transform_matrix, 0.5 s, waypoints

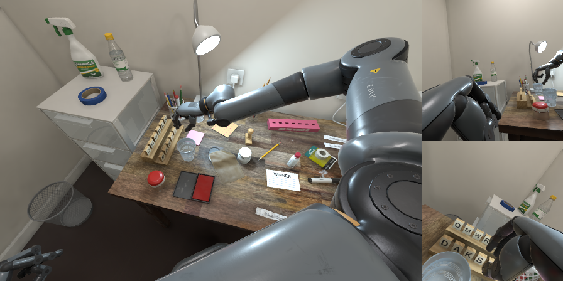R 596 -96 130, 9 30 -95, 64 72 28, 20, tips 17 28 124, 25 65 125, 6 64 125, -13 41 66. L 296 317 135, 42 -64 -65, -84 -1 -54, 0, tips 24 -44 81, 23 -47 124, 6 -44 75, -13 -40 67. Base. Head -22 52. Camera 121 -28 637, 57 -23 -79, -38 -93 0
right matrix: -0.766 0.637 0.089 0.596 0.631 0.717 0.296 -0.096 0.124 0.283 -0.951 0.130; gripper: 0.020; thumb: 0.017 0.028 0.124; index: 0.025 0.065 0.125; middle: 0.006 0.064 0.125; ring: -0.013 0.041 0.066
left matrix: -0.342 -0.839 0.424 0.296 -0.772 -0.007 -0.636 0.317 0.536 -0.544 -0.645 0.135; gripper: 0.000; thumb: 0.024 -0.044 0.081; index: 0.023 -0.047 0.124; middle: 0.006 -0.044 0.075; ring: -0.013 -0.040 0.067
base: 0.000 0.000 0.000
head: -0.385 0.906

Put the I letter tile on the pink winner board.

right matrix: -0.826 0.554 0.102 0.654 0.554 0.767 0.324 -0.075 0.101 0.324 -0.941 0.115; index: 0.025 0.064 0.125; ring: -0.013 0.041 0.067
left matrix: -0.343 -0.838 0.424 0.295 -0.771 -0.006 -0.636 0.317 0.536 -0.545 -0.644 0.135; thumb: 0.024 -0.044 0.080
